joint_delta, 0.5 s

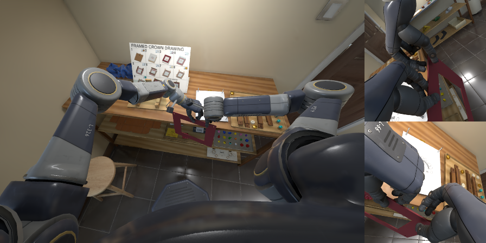R joints 53 82 -110 119 46 -89 113, 403 -228 925, -12 7 -99, 75 -65 -14, 21, tips 15 28 125, 24 65 126, 6 65 125, -10 40 66, -21 39 60. L joints -15 88 -139 42 9 55 80, 456 -178 903, -14 -18 -97, 36 91 -21, 1, tips 31 -37 124, 22 -56 126, 6 -50 122, -10 -43 56, -22 -42 51. Torso joints 624. Base. Head -13 57. Camera 102 -17 1471, 52 -12 -84, -22 -97 0

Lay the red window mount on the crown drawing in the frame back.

R497489475492479514512499t500503500i500498500m500498500r500500499l500500500 L500495503496500501490500t486486495i499509497m500499501r500500500l501501501 T502 B500500500 E500500
